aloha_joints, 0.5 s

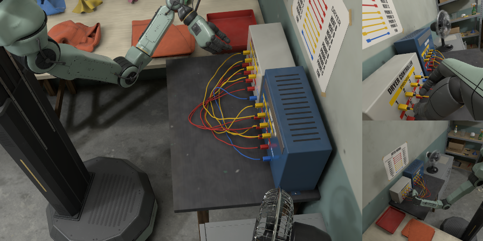R joints -55 36 87 -62 -102 123, 627 394 171, 75 18 -63, 23 -97 0, 8, tips 19 37 149, 21 76 150, 8 52 86, -14 49 79. Torso joints 592. Base. Camera 713 -761 1222, -16 58 -80, 98 17 -7
[-0.954, 0.621, 1.521, -1.078, -1.787, 2.144, 0.07, 0.019, 0.037, 0.149, 0.021, 0.076, 0.150, 0.008, 0.052, 0.086, -0.014, 0.049, 0.079, 0.592, 0.000, 0.000, 0.000]

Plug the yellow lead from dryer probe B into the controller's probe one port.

[-1.025, 0.561, 1.700, -1.143, -1.892, 2.060, 0.24, 0.019, 0.022, 0.149, 0.019, 0.090, 0.150, 0.008, 0.052, 0.090, -0.014, 0.049, 0.080, 0.592, 0.000, 0.000, 0.000]
